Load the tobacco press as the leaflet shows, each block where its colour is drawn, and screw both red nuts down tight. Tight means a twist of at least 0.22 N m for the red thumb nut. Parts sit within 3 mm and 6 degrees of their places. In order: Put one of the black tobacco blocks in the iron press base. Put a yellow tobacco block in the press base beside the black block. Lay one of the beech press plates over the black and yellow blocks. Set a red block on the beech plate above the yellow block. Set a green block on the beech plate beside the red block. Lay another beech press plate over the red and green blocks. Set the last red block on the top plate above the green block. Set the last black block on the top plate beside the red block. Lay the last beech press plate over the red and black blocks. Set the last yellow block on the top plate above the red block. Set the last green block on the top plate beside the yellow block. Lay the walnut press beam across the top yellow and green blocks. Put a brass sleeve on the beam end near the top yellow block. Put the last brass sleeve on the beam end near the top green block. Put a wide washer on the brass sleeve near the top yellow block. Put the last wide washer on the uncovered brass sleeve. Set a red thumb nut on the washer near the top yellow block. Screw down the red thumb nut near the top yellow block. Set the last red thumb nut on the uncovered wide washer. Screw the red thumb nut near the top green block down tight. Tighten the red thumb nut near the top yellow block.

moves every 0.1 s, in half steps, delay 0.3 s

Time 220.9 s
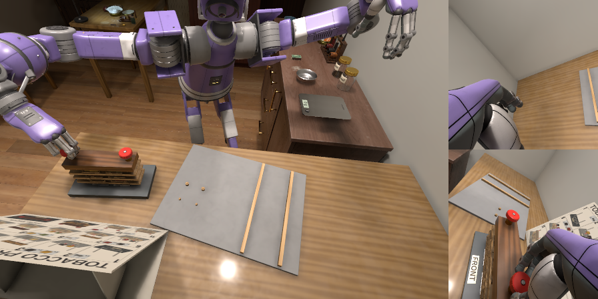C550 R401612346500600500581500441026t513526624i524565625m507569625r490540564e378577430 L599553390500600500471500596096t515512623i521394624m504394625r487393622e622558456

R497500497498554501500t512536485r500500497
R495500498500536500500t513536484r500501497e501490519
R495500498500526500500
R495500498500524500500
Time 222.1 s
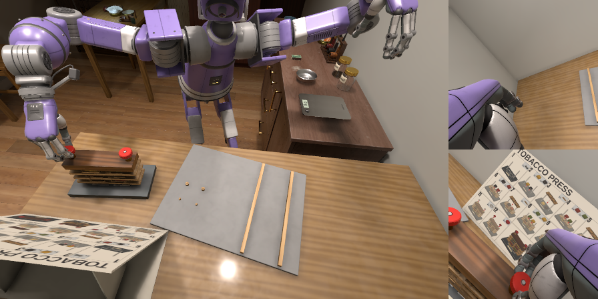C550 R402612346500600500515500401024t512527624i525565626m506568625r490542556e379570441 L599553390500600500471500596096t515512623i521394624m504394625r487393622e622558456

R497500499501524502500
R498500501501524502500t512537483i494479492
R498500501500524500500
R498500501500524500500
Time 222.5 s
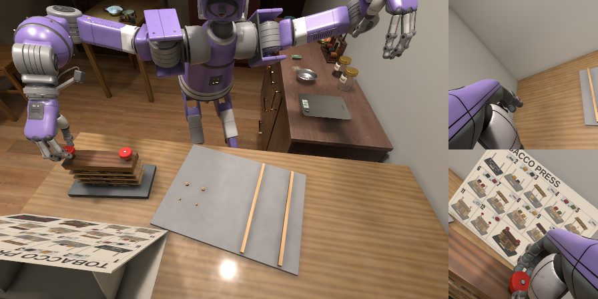C550 R401612346500600500496500400024t515527624i526565626m506567625r490544555e379569441 L599553390500600500471500596096t515512623i521394624m504394625r487393622e622558456

R498500501500524500500
R498500501500524500500
R498500501500536500500
R498500501502554499500
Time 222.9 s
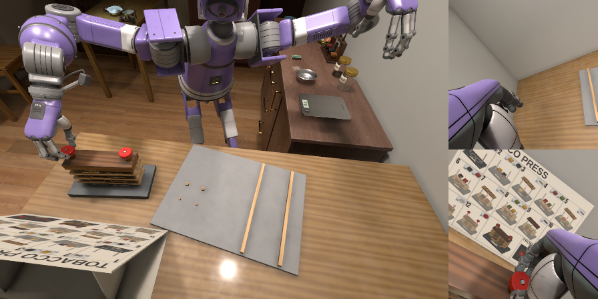C550 R401611346500600500480500402024t517527624i524566626m506567625r490544555e379568440 L599553390500600500471500596096t515512623i521394624m504394625r487393622e622558456

R496500502500552500500e499506466
R498500501498480501500
hold
R496500502500484500500
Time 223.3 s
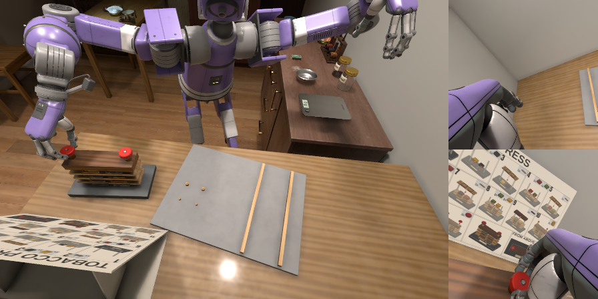C550 R402611345500600500457500410024t514527624i524565626m506567625r490544555e379567437 L599553390500600500471500596096t515512623i521394624m504394625r487393622e622558456

hold
hold
R498500501500504500500
R498500501500510500500
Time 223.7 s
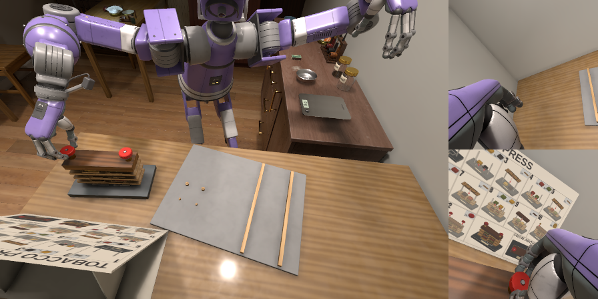C550 R401612345500600499466499406024t516527624i524565626m506567625r490544555e379568438 L598553391500600500471500596096t515512623i521394624m504394625r487393622e622558456

R498500501500512500500
hold
R498500501
hold
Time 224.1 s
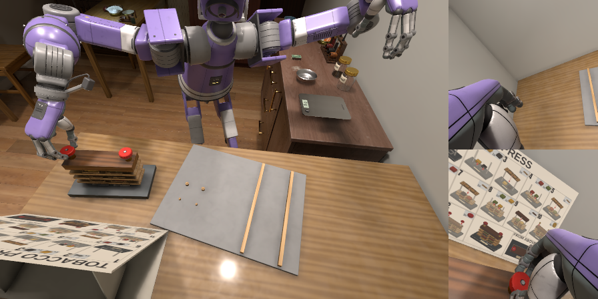C550 R401611345500600499463500407024t516527624i524565626m506567625r490544555e380567438 L599553390500600500471500596096t515512623i521394624m504394625r487393622e622558456

hold
Rt507522493i498488496m499489496
R498498501t501502500i500499500m500499500
Rt500499500i500501500m500501500
R498498501t501499500i499502500m500501500
R498496501t501499500i499502500m500502500
R500494500t501498500i499502500m500502500
R500486500t500493499i500508499m500507499r500498503
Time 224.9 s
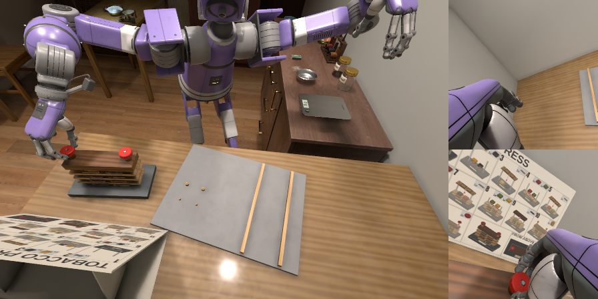C550 R401611345500600499461500408028t514525624i525566626m506568626r490544555e380567438 L599553390500600500471500596096t515512623i521394624m504394625r487393622e622558456

R501474502t500489500i500514499m500512500r500497506
R501448502t500486500i500517499m500516500r500498507
R497426503500498500500t500486500i500514500m500515500r500498506
R480416515500492500500m500509500r500499505
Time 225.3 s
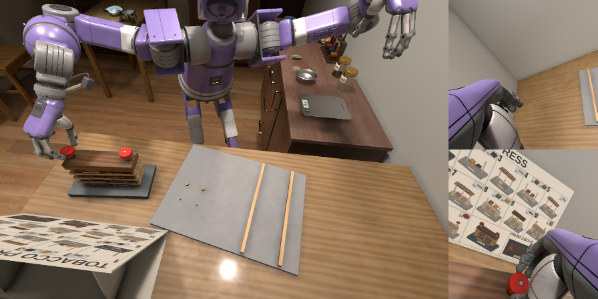C550 R401609346500600499460500408038t515520624i524573626m506573625r490542557e380567438 L599553390500600500471500596096t515512623i521394624m504394625r487393622e622558456

R463420531500484500500t500495500e501502528
R450434542500478500500
R447450546500476500500
R457468537502482499500
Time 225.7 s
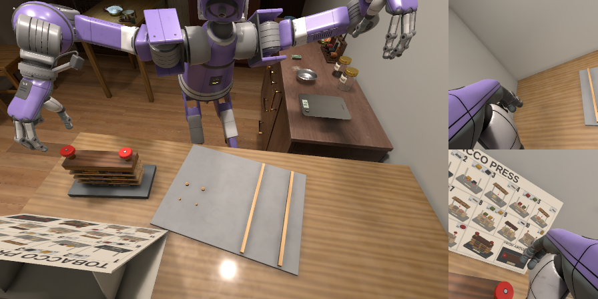C550 R398594348500600499464499407069t515505624i524589625m506589626r490540565e380567440 L599553390500600500471500596096t515512623i521394624m504394625r487393622e622558456

R471480525502488499500
R485490511
R494498502501498502500
hold
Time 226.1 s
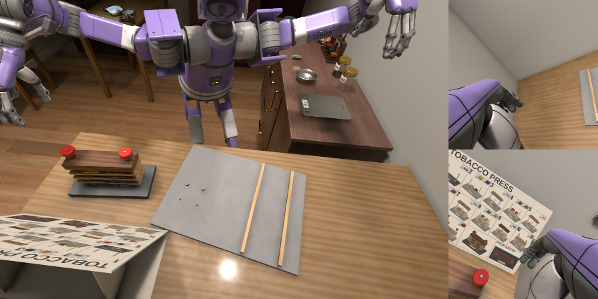C550 R389584356501600500478500402070t515504624i524589625m506590626r490540566e380568447 L599553391500600500471500596096t515512623i521394624m504394625r487393622e622558456

hold
hold
hold
hold
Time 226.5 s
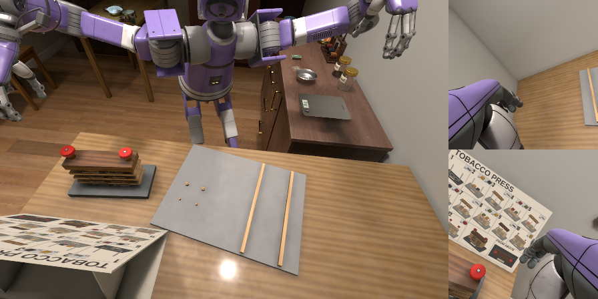C550 R387583357500600500480500402070t515504624i524589625m506590626r490540566e380568447 L599553390500600500471500596096t515512623i521394624m504394625r487393622e622558456

hold
hold
hold
hold
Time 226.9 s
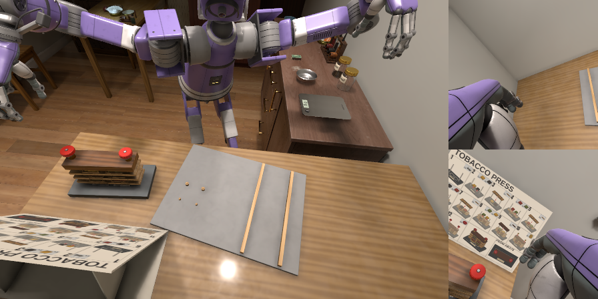C550 R388583357500600500480500402070t515504624i524589625m506590626r490540566e380568447 L599553390500600500471500596096t515512623i521394624m504394625r487393622e622558456

hold
hold
hold
hold
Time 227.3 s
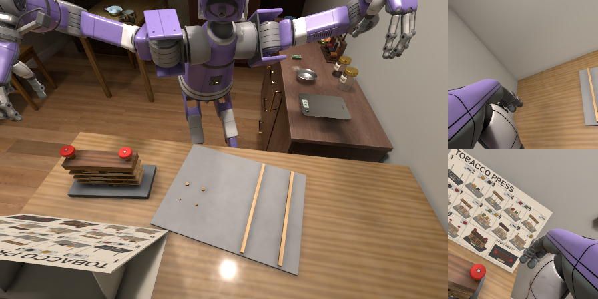C550 R388583357500600500480500402070t515504624i524589625m506590626r490540566e380568447 L599553390500600500471500596096t515512623i521394624m504394625r487393622e622558456

done
